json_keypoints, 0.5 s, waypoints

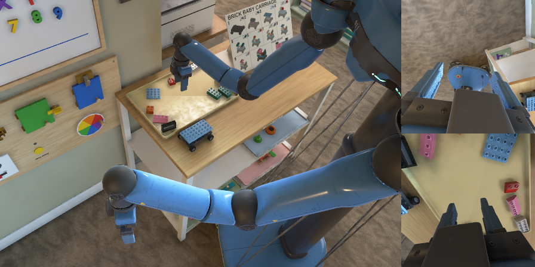R 405 -557 116, 0 1 -100, 34 -94 -1, 48. L 635 111 261, 0 0 -100, 0 -100 0, 94. Base. Camera 568 489 1155, -16 -59 -79, -98 15 8
{"right": {"points": [405.3, -558.2, 236.0, 393.3, -525.3, 116.3, 416.7, -589.0, 115.7]}, "left": {"points": [635.1, 110.8, 381.4, 635.1, 53.7, 261.5, 635.1, 167.7, 261.4]}, "base": [0.0, 0.0, 0.000]}

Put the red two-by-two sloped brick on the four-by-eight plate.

{"right": {"points": [429.3, -679.3, 252.8, 420.9, -646.2, 132.8, 438.0, -712.0, 132.7]}, "left": {"points": [635.3, 110.6, 381.1, 635.2, 53.6, 261.1, 635.2, 167.6, 261.1]}, "base": [-0.1, -0.1, 0.000]}
